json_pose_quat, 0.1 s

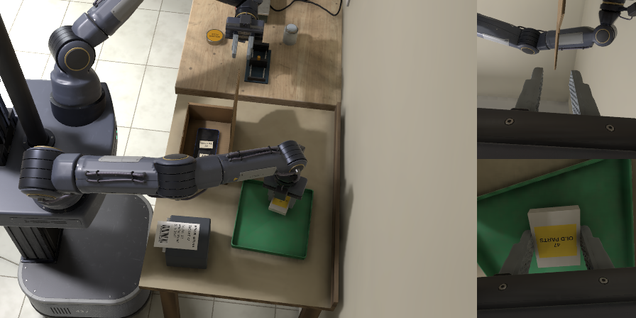R 668 -125 41, 1 0 -100, 94 -34 1, 51. L 539 227 257, -9 -100 0, 100 -9 0, 30. Base. Camera 484 -950 1530, 3 54 -84, 100 1 5
{"right": {"position": [0.668, -0.125, 0.041], "rotation": [0.001, 0.820, 0.572, 0.004], "gripper": 0.051}, "left": {"position": [0.539, 0.227, 0.257], "rotation": [0.476, 0.522, 0.477, -0.523], "gripper": 0.030}, "base": [0.000, 0.000, 0.000]}

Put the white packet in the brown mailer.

{"right": {"position": [0.646, -0.141, 0.085], "rotation": [0.000, 0.816, 0.578, -0.001], "gripper": 0.049}, "left": {"position": [0.538, 0.227, 0.257]}}
